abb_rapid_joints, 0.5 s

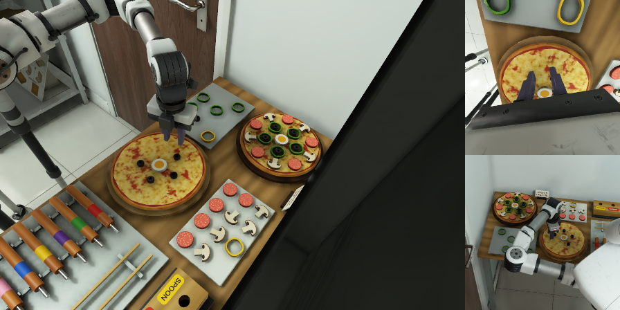R joints -48 98 86 119 81 90 42, 648 -92 72, -1 0 -100, 91 -41 -1, 30. Torso joints 563. Base. Camera 669 -612 674, 17 59 -79, 98 -14 11
MoveAbsJ [-47.7,97.5,86.3,119.5,81.0,89.7,42.4], vmax, fine, tool0;
g_MoveTo 29.6;
Set_torso [563.1];
Set_base [0.0,0.0,0.0];

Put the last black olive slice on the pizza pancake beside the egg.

MoveAbsJ [-56.4,95.1,87.4,109.9,83.9,91.1,60.8], vmax, fine, tool0;
Set_torso [564.3];
Set_base [0.1,0.1,0.0];
